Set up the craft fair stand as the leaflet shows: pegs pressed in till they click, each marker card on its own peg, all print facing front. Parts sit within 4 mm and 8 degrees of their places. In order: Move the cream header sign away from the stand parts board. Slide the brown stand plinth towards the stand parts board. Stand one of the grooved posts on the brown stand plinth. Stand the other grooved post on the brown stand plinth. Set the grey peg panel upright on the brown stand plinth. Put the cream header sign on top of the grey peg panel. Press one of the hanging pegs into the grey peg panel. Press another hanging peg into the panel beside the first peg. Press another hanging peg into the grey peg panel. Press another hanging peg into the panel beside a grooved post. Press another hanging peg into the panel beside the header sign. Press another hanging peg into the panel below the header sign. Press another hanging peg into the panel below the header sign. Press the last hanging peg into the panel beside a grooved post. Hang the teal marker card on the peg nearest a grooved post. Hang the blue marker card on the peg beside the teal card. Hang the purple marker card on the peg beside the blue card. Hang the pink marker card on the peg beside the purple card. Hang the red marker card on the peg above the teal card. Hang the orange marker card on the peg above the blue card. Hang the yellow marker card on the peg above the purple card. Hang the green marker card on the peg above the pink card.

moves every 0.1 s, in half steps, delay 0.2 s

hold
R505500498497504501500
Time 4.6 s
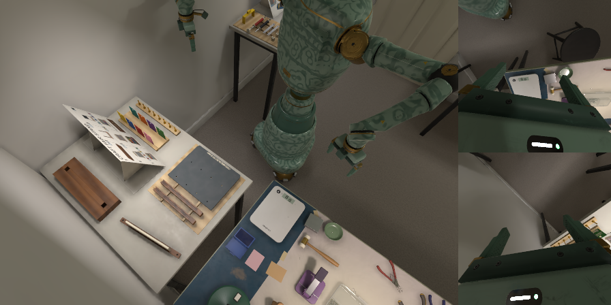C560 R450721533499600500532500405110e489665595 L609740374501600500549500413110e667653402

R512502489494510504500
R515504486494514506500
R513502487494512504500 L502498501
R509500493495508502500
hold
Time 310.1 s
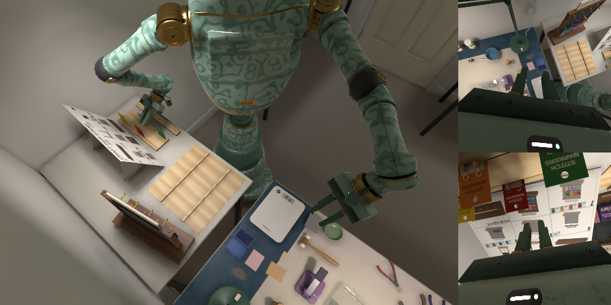C560 R393762442448558437577500436016e389677440 L556673299446582479464501593030e594639381

R492526498
R498516495
R499508497
R498506499
hold
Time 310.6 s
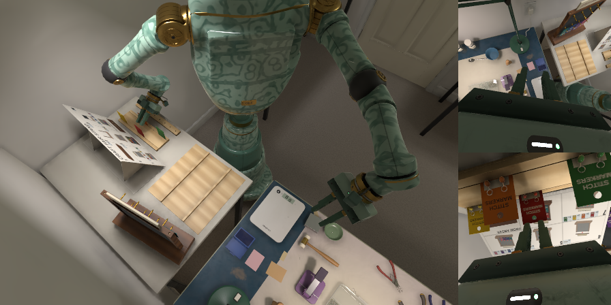C560 R389770444449558437578501437016e391681441 L556673299446582479464501593030e594639381

hold
hold
hold
R500500500500500500540
R500500500500500500540
R500498500500500500540
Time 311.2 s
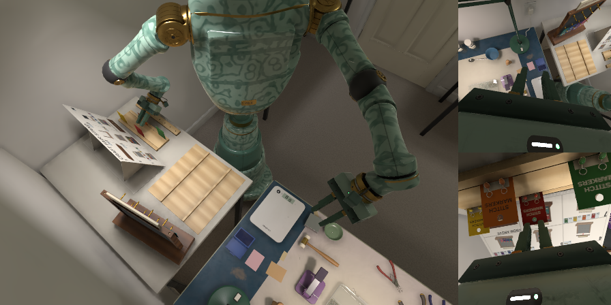C560 R389770444449558437578501437017e391681441 L556673299446582479464501593030e594639381

R502498501500500500515
hold
hold
R500508500
R501520498499500497500
R499528497e515518496
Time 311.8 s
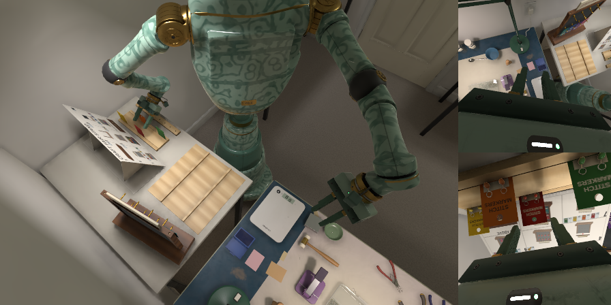C560 R389770444449558437578501437063e391681441 L556673299446582479464501593030e594639381

R496528494499500497500
R494522490
R492516489
R493510492
hold
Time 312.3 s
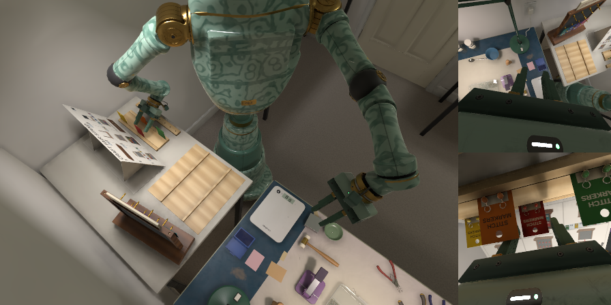C560 R388777442450559437578499437063e394685440 L556673299446582479464501593030e594639381

R498500499
R500500500
hold
R500500500500500500497
R499500502500500500496
R501500503500500500497
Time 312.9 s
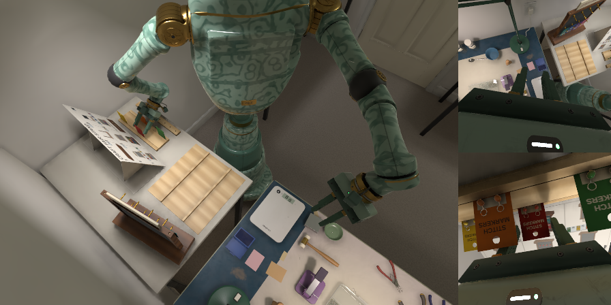C560 R387778441450559437578499437063e394685440 L556673299446582479464501593030e594639381

hold
R500498500500500500497
hold
R500500500500500500497
hold
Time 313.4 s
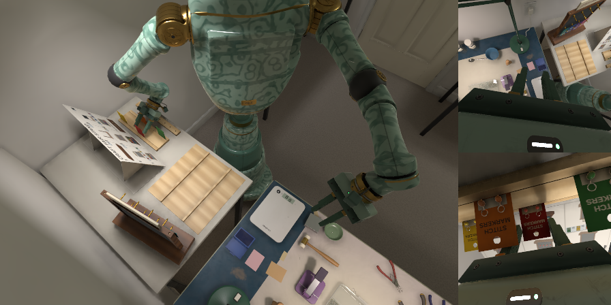C560 R387778442450559437578499437055e394685440 L556673299446582479464501593030e594639381

hold
R500498500500500500496
R500498500500500500508
hold
R500492500
R499476502
R501454503
